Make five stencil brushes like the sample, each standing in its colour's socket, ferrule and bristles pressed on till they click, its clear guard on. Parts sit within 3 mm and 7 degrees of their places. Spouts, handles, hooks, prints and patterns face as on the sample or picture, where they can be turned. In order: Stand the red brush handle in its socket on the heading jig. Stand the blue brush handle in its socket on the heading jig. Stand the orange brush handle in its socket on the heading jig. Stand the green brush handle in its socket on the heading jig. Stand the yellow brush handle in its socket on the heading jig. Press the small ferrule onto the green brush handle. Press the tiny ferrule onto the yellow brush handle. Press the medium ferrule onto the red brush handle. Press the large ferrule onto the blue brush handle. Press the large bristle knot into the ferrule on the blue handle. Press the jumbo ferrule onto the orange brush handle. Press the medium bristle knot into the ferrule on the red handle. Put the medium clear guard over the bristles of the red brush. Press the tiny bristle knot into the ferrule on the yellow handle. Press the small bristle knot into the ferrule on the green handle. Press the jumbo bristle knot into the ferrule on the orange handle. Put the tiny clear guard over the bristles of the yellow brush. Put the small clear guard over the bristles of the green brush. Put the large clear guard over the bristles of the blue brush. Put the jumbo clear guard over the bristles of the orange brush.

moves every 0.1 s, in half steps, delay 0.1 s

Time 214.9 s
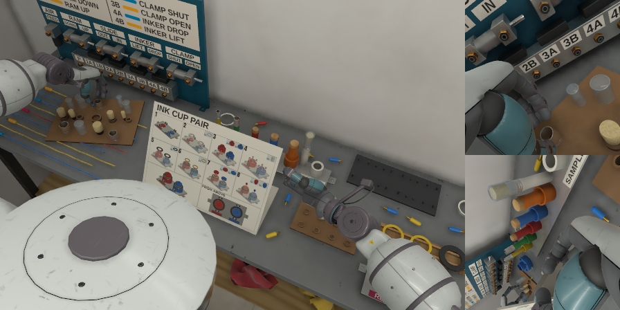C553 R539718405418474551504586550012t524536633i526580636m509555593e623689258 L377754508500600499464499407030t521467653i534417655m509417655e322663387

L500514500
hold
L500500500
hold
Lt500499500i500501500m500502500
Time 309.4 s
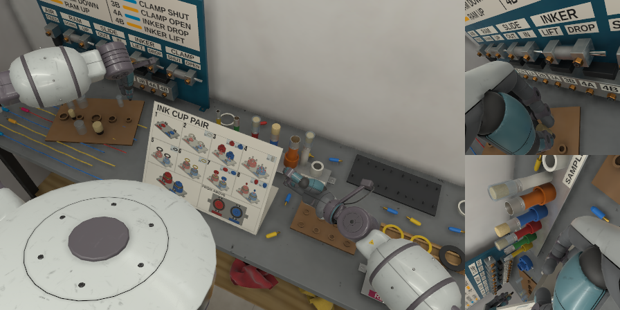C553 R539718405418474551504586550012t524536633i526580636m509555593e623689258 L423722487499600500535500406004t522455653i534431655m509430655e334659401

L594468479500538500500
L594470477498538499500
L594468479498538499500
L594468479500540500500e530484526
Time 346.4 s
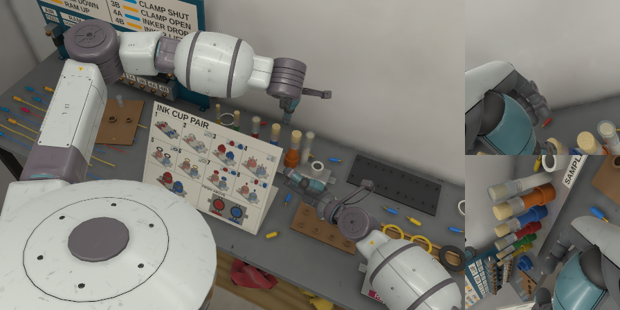C553 R539718405418474551504587550012t524536633i526580636m509555593e623689258 L538701449500600501491501400036t521470654i533414655m509414654e418639433

L392490546499484502500e406502495
L392492546499484502500e404504492
L392500546499484502500e405504488
L392504546499484502500e409508485
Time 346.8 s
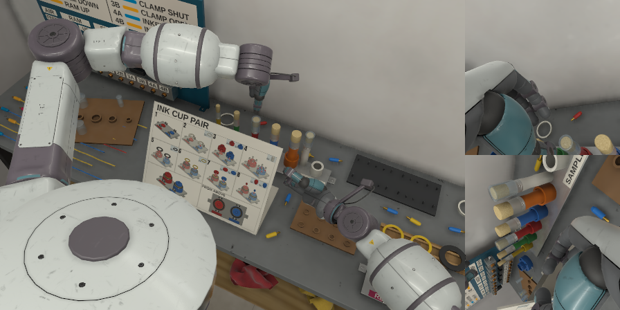C553 R539718405418474551504586550012t524536633i526580636m509555593e623689258 L516699458500600501501501400036t521470654i533414655m509414654e398640432

L394508546500484500500e412514482
L394510545500484500500e415514480
L394514545499484502500e414516477
L393518544499484502500e421522476
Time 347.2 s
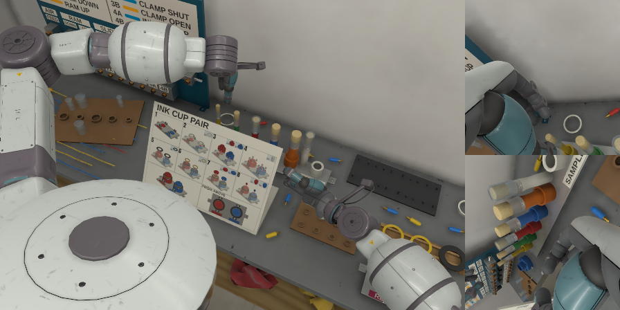C553 R539718405418474551504586550012t524536633i526580636m509555593e623689258 L493701467500600500513500401036t521470654i533414655m509414654e380643427

L392520546499484502500e418520472
L394518546500486500500e424514468
L393518544500486500500
L393514544502484501500
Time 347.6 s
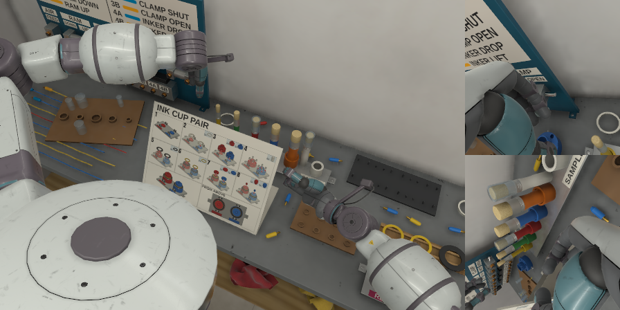C553 R539718405418474551504586550012t524536633i526580636m509555593e623689258 L471705477500600500523500403036t521470654i533414655m509414654e363647421

L393524544499484502500
L394520546499484502500e442518467
L394524545500484500500e445512466
L395526543502484501500e449514466
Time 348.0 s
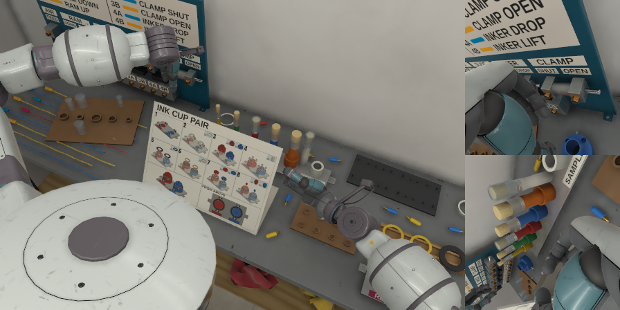C553 R539718405418474551504587550012t524536633i526580636m509555593e623689258 L449709486500600499535499406036t521470654i533414655m509414654e351651414

L395530543502486501500e450518464
L397532544502486501500
L397542544500484500500
L400546542500484500500
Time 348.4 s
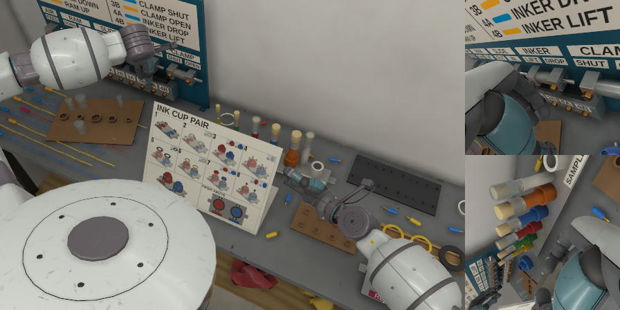C553 R539718405418474551504586550012t524536633i526580636m509555593e623689258 L427716495500600500544500410036t521470654i533414655m509414654e341655407

L402544543502486501500
L403548540502486501500
L412556534500488500500
L426566532500490500500
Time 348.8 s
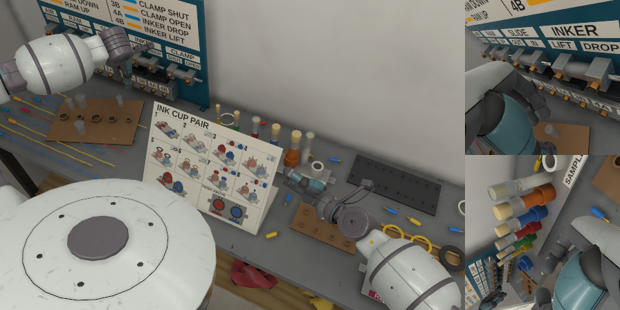C553 R539718405418474551504586550012t524536633i526580636m509555593e623689258 L404727504500600499554499416036t521470654i533414655m509414654e336659402

L449576522502492501500e496506498
L470578514
L489562506502498501500
L497542501
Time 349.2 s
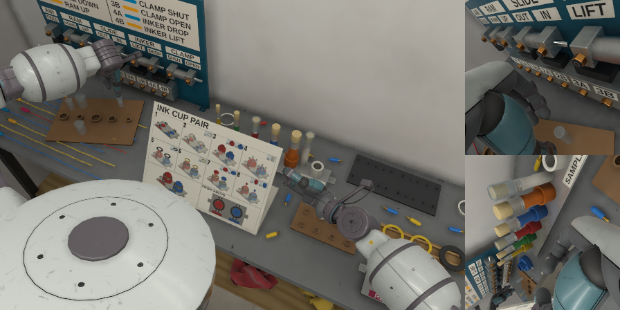C553 R539718405418474551504587550012t524536633i526580636m509555593e623689258 L397741508500600499557499418036t521470654i533414655m509414654e336660402

L501522498
hold
hold
hold
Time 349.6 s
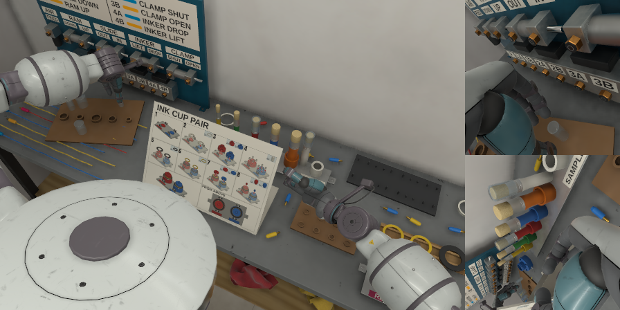C553 R539718405418474551504586550012t524536633i526580636m509555593e623689258 L397745507500600500558500418036t521470654i533414655m509414654e337661403

L504506510t500497500i500502500m500501500
L505512519t500495500i500505500m500505500
L506522518t500495499i500502500m500501500
L502528510t500499500i500501500m501500500
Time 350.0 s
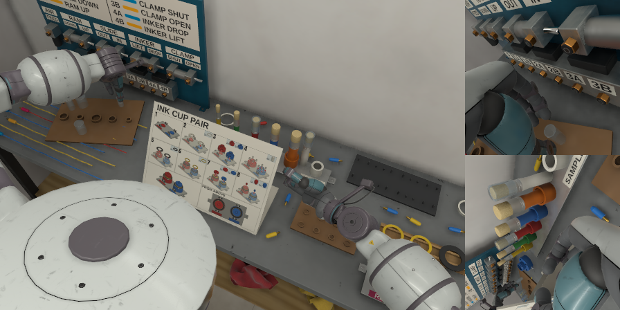C553 R539718405418474551504586550012t524536633i526580636m509555593e623689258 L398748510500600499558500418028t521465653i533417655m509417654e339661405

L500532504m501500500
L499526502t500497499i500502499m500502499
L500516500t500499500i500502500m500501500
L501506498t500499500i500501500
